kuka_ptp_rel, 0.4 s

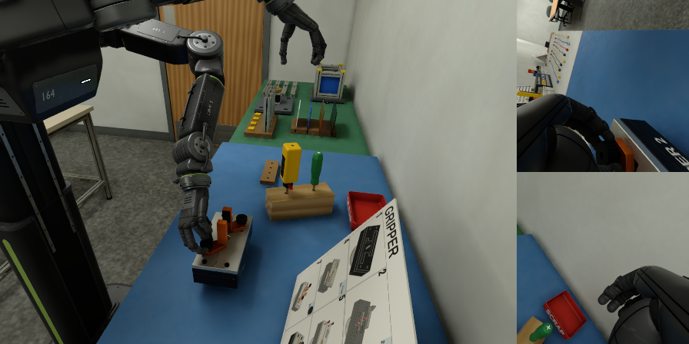R joints 106 -10 -90 49 77 -71 45, 624 142 440, 2 -1 -100, 96 29 1, 58, tips 12 4 105, 18 74 106, 3 75 106, -11 75 102, -23 77 91. L joints 82 4 -121 87 41 -21 12, 470 -143 108, 46 -7 -89, 17 99 1, 20, tips 13 -24 104, 21 -57 105, 5 -58 105, -8 -33 50, -18 -33 45. Torso joints 876. Base. Camera 646 -591 570, -13 85 -51, 99 16 3

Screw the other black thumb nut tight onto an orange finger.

R: PTP_REL {A1 -0.04, A2 -0.06, A3 0.00, A4 -0.15, A5 0.01, A6 0.04, A7 -0.09}
R: GRIP(58.5)
L: PTP_REL {A1 -0.58, A2 0.24, A3 0.73, A4 -0.05, A5 0.12, A6 -0.59, A7 -0.52}
L: GRIP(5.6)
L: SET_thumb({thumb_x 0.0, thumb_y 1.0, thumb_z 0.4})
L: SET_ring({ring_x 0.1, ring_y -0.4, ring_z -1.0})
L: SET_little({little_x 0.1, little_y 0.0, little_z -1.1})
